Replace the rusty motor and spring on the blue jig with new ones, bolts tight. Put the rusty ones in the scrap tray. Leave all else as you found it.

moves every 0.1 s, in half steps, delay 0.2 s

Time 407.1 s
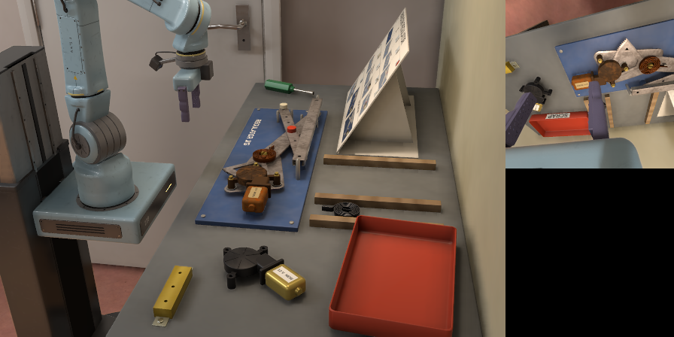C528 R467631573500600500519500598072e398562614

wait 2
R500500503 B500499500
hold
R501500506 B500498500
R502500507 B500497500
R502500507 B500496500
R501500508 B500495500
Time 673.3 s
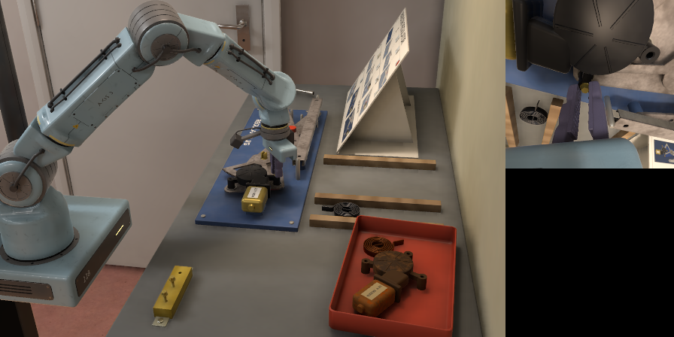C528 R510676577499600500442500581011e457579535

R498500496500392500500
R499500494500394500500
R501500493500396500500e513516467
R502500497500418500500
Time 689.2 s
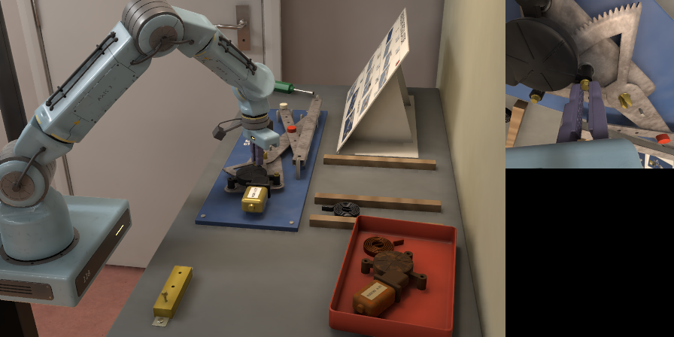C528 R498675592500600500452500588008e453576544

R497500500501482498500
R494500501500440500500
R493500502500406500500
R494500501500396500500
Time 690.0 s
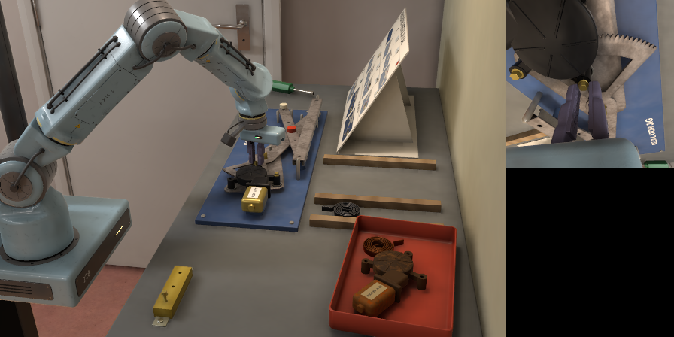C528 R497675592500600500406500534012e455577539

R498500493500394500500
R499500494500394500500
R501500496500408500500
R502500497500440500500
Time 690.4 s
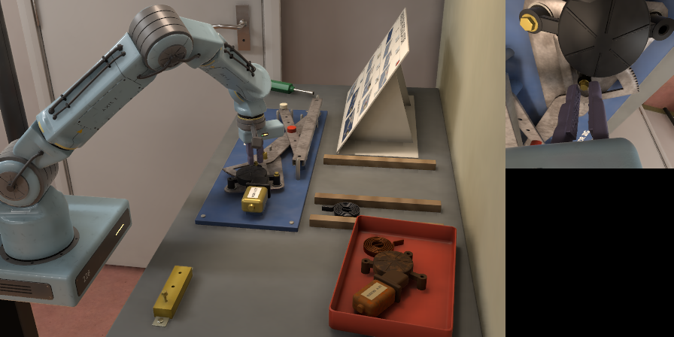C528 R496675590500600500410500456012e458580533

R500500500500470500488
R500500500500488500500
hold
hold
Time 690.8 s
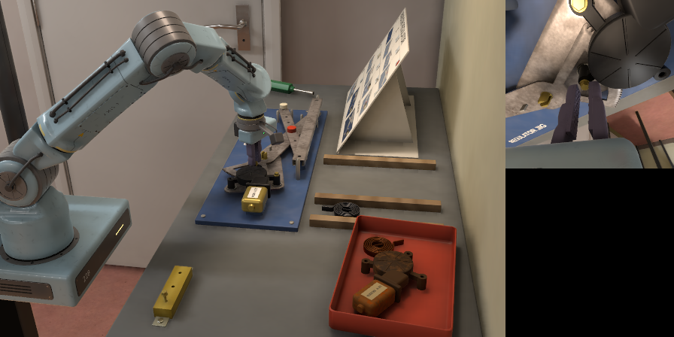C528 R496675590500600500442500419011e459582530

hold
hold
R500500500500518500500
R500500503500560500500e486484525
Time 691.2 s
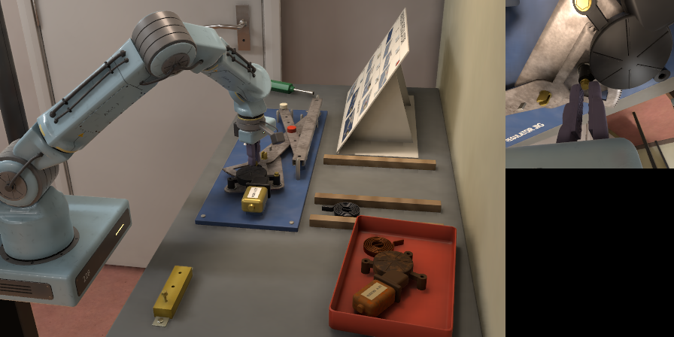C528 R496675590500600500443500418008e459582530

R502500504500594500500
R502500504500606500500
R503500502500608500500
R503500502500610500500
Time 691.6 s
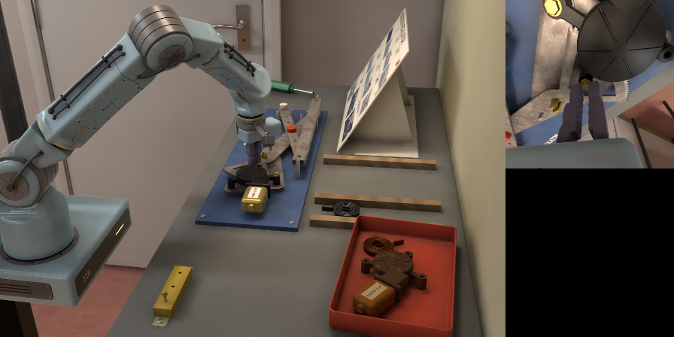C528 R496675591500600500415500447008e457579534

R504500501500610500500
R504500501500612500500
R506500499500614500500
R504500498500602500500
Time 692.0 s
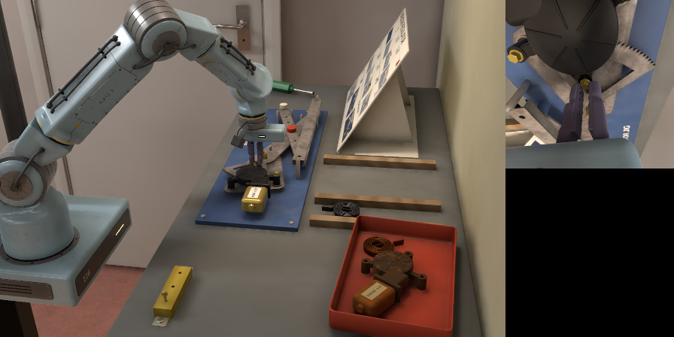C528 R497675592500600500407500536008e453576543

R504500498500586500500
R501500498500556500500
R500500500500524500510
R498500499500506500504
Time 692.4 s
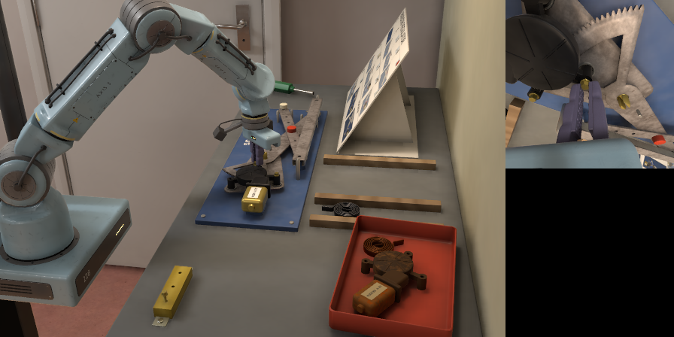C528 R498675592499600500453500588008e451574548

R498500499501498498500
R498500499500466500500
R494500501500424500500
R493500502500400500500
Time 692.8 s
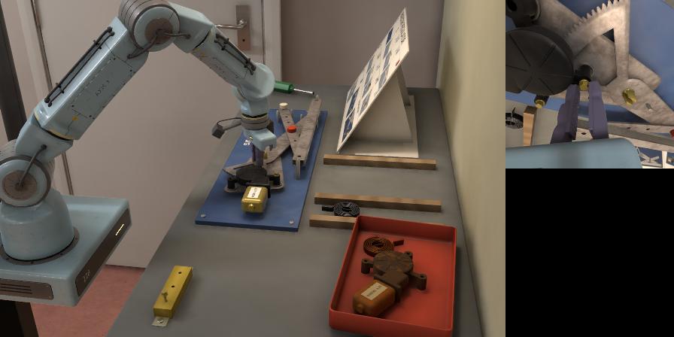C528 R498675592500600500458500591012e450574548

R493500499500394500500
R494500498498396499500e516510467
R494500495500394500500
R497500495500394500500
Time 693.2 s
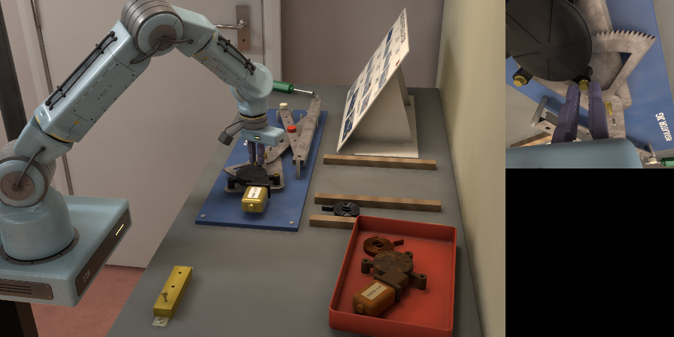C528 R497675592499600500407499536012e454576541

R498500493500396500500
R499500494500394500500
R501500493500394500500
R502500497500420500500
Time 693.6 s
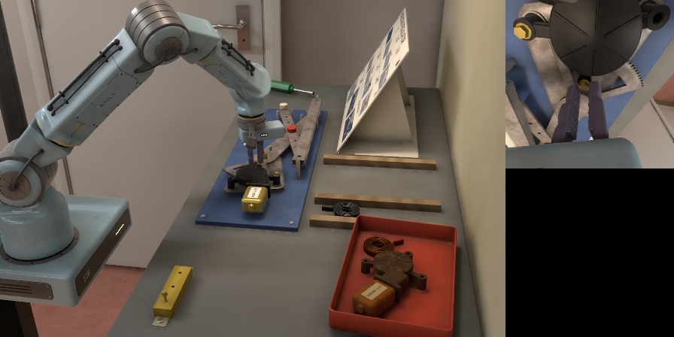C528 R496675591500600500405500467012e456578536

R500500500500452500488
R500502500500480500500
R500500500500494500500
hold
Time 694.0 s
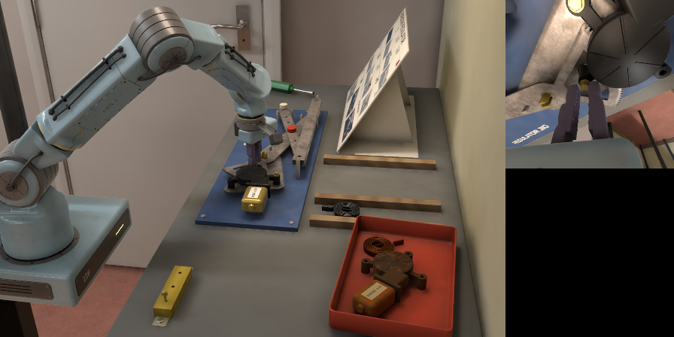C528 R496675590500600500442500419008e458580532

hold
hold
hold
hold
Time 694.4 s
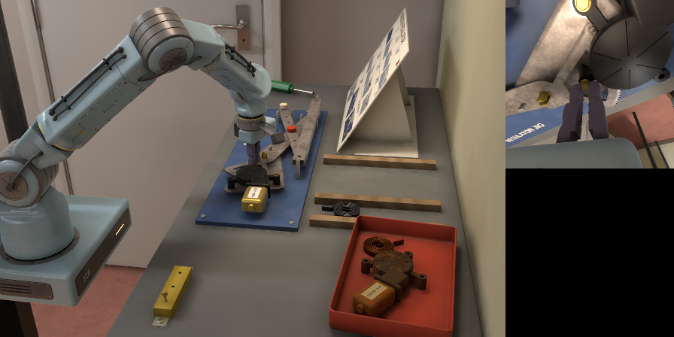C528 R496675590500600500443500418008e458580532

R500500503500546500500e486486522
R499502504500590500500
R501502506500606500500
R502502504500608500500
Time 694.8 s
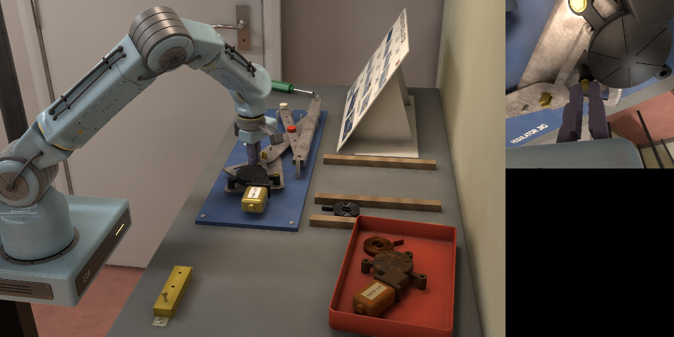C528 R496675590500600500432500427008e457579534

R503502505500610500500
R505502504500612500500
R506502502500610500500
R504502501500612500500
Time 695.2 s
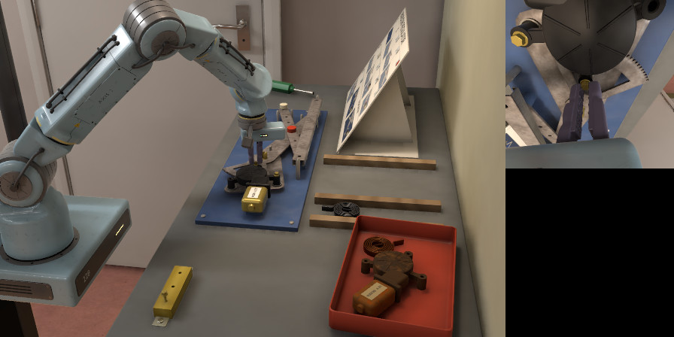C528 R497675591499600500401500510008e453576543

R506502499501604498500
R504502498501592498500
R503502500500568500500
R501502498500532500500
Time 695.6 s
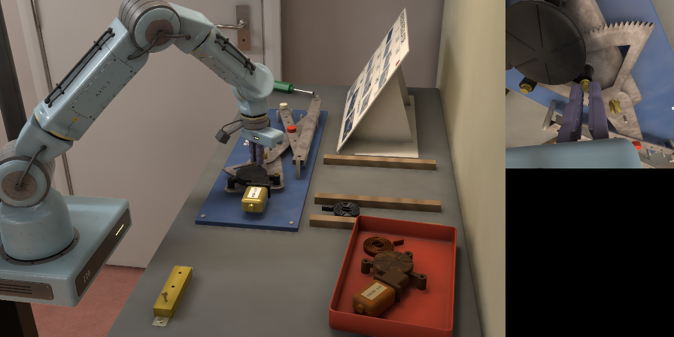C528 R498675592499600500432500573008e450574548

R500500500500508500510
R500502500500500500504
R497500500500478500500
R496500499500438500500
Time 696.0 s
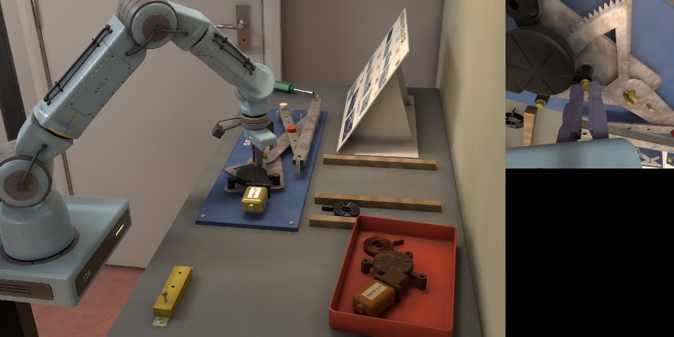C528 R498675591499600500458500591010e449574550

R493500502500406500500
R493500499500396500500
R494500498500396500500
R495500496500394500500
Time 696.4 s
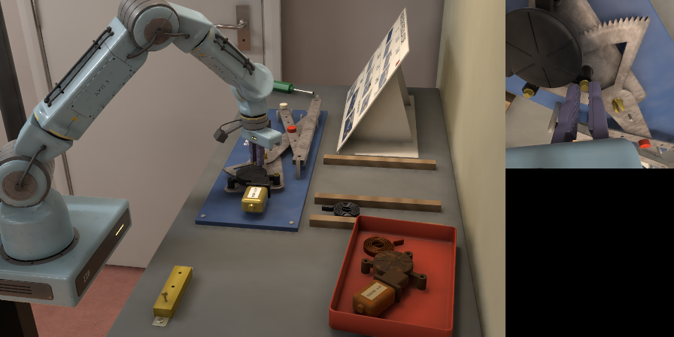C528 R497676592499600500419500559012e451574546

R497500495500394500500
R497500495500394500500
R498500493500394500500
R499500494500396500500
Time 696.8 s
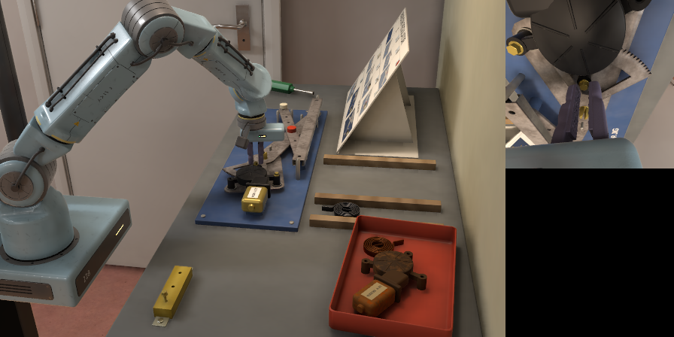C528 R496675591500600500400499492012e453576541

R501500496500412500500e515514471
R501500498500444500500
R503500500500472500488
R502500501
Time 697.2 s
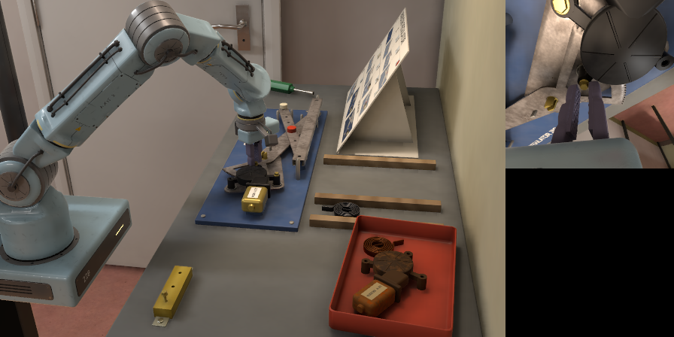C528 R496675590500600500433500426012e456578535

hold
hold
hold
hold
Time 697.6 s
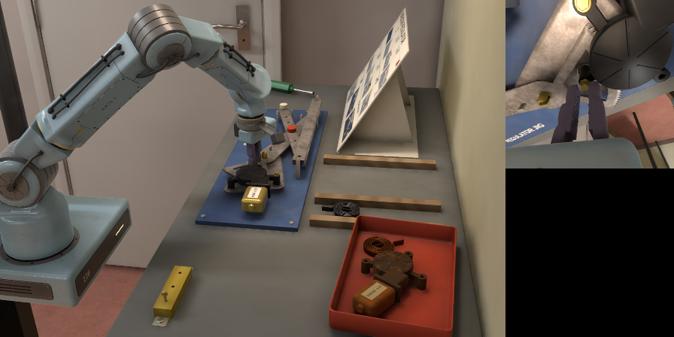C528 R496675590500600500443500418012e457579534

hold
hold
hold
hold
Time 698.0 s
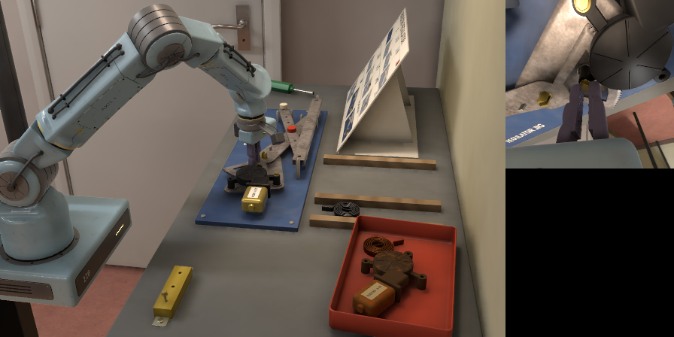C528 R496675590500600500442500418008e457579534

R500500500500520500500
R500500503502562501500
R501500506500596500500
R501500506500606500500
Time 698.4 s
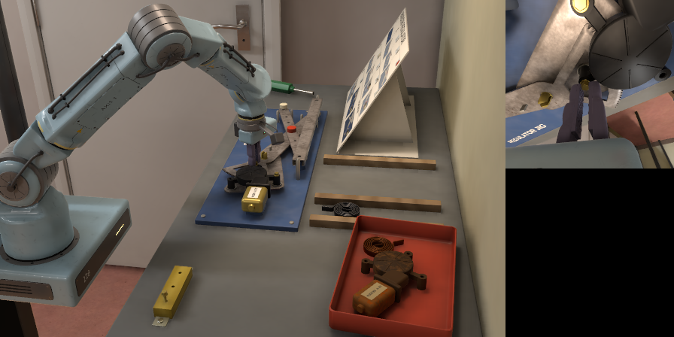C528 R496675590500600500438500422008e457579534

R503500505500608500500
R503500505500610500500
R505500504501610498500
R506500502501610498500
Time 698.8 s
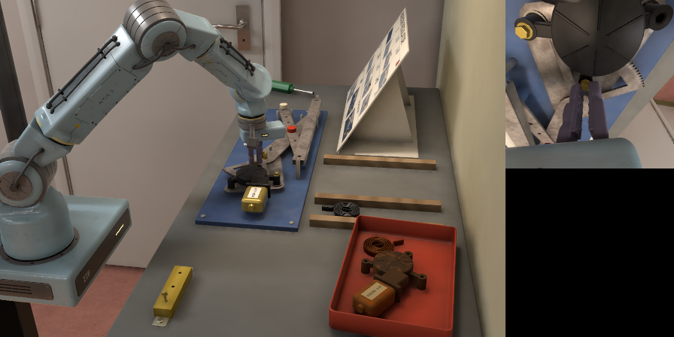C528 R497675591499600500400499498008e453576542

R506500502500612500500
R506500499500600500500
R506500499501584498500
R503500500500554500500
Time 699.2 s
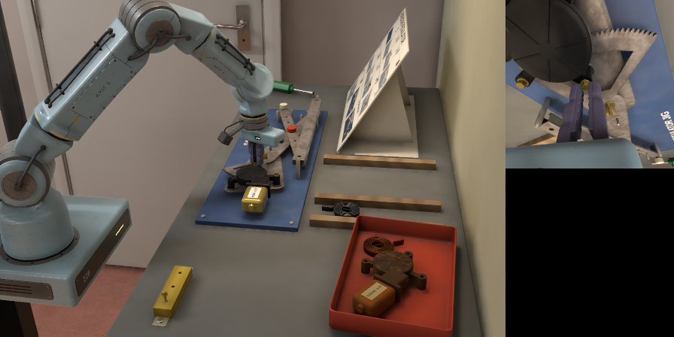C528 R498676592499600500431500573008e450574549

R500500500500520500510
R500500500501502498504
R500500500500496500500
R497500500500464500500
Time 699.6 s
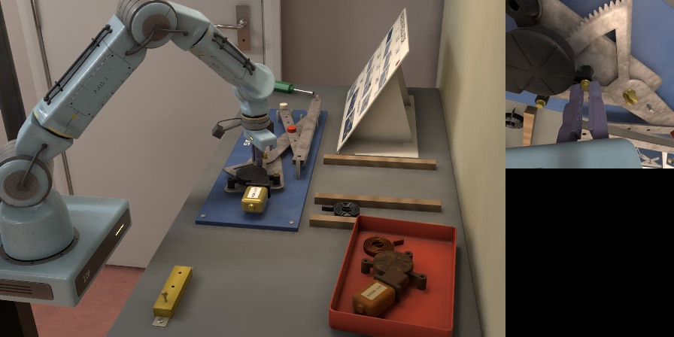C528 R498676591499600500458500591008e449573551

R493500502500422500500e514506473
R492500501500398500500
R494500498500394500500
R494500498500394500500
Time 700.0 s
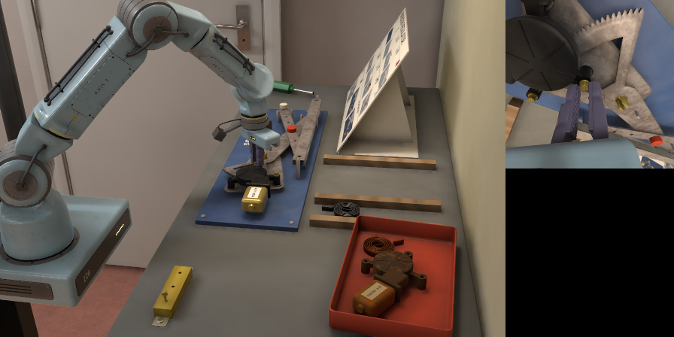C528 R498675592500600500434500575012e450574548

R495500496500394500500
R497500495500396500500
R498500493500394500500
R499500494500394500500
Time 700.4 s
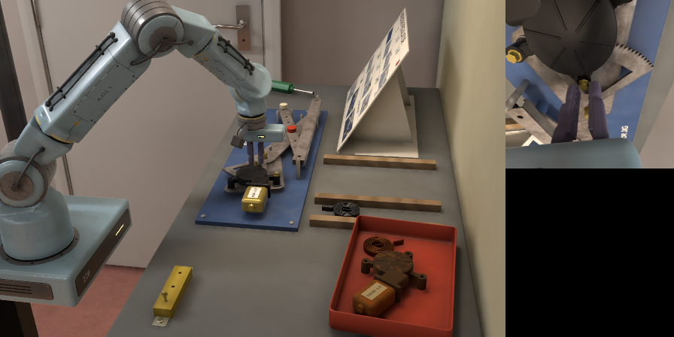C528 R496675591500600500400500504012e453576542

R499500494500396500500
R501502496500422500500
R501502498500458500488
R502500501500482500500
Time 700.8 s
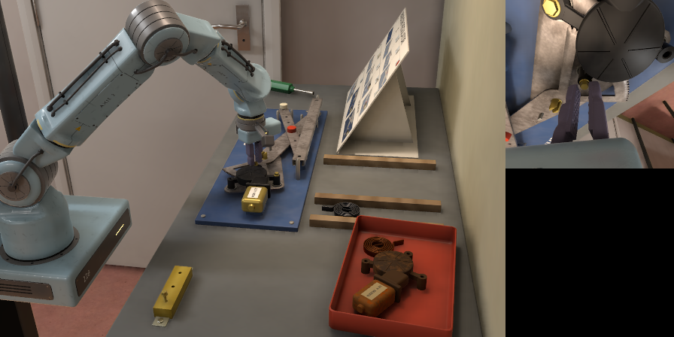C528 R496675590500600500427500431012e456578535

hold
hold
hold
hold
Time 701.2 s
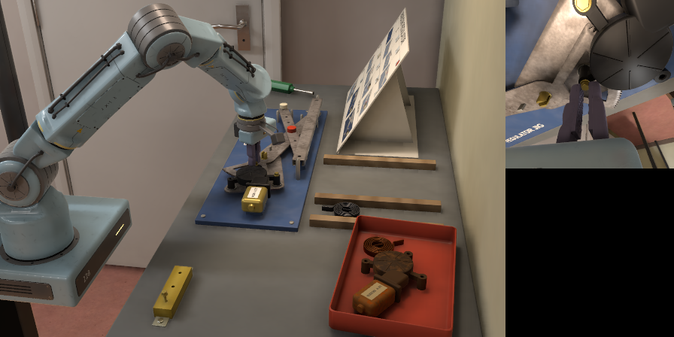C528 R496676590500600500443500418008e457579534

R500500500500504500500
R502500501500536500500
R500500503500578500500
R502500504500602500500e490490520
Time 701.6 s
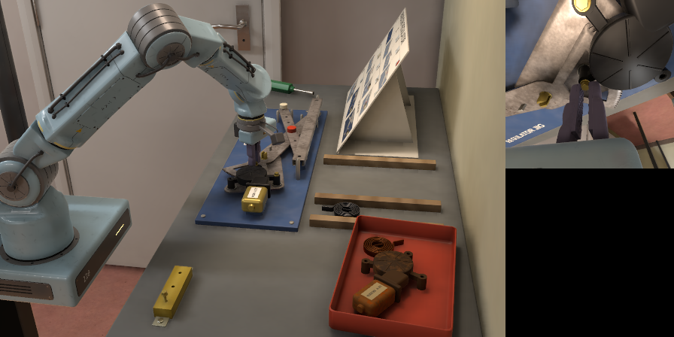C528 R496676590500600500439500421008e457579535

R502500504500608500500
R503500505501608498500
R505500504501612498500
R506500502500610500500
